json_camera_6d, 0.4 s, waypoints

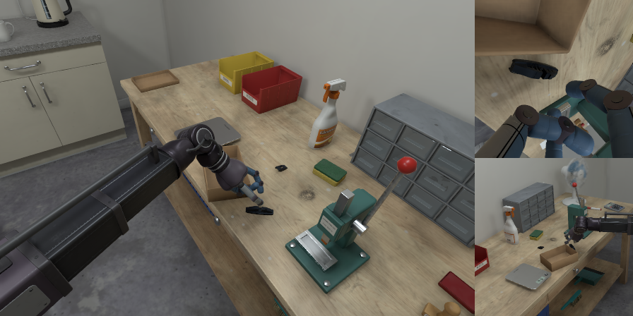R 52 110 790, 62 62 48, 78 -42 -46, 35, tips 0 29 102, 20 12 147, -20 12 147. Camera 673, 4 -75 -67
{"arm": {"position": [0.052, 0.110, 0.790], "rotation": [0.078, -0.661, 0.746, 0.782, -0.423, -0.457], "gripper": 0.035, "thumb": [0.000, 0.029, 0.102], "index": [0.020, 0.012, 0.147], "middle": [-0.020, 0.012, 0.147]}}

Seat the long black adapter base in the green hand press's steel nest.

{"arm": {"position": [0.048, 0.146, 0.823], "rotation": [0.086, -0.662, 0.745, 0.901, -0.268, -0.342], "gripper": 0.034, "thumb": [0.000, 0.029, 0.102], "index": [0.020, 0.012, 0.147], "middle": [-0.020, 0.012, 0.147]}}
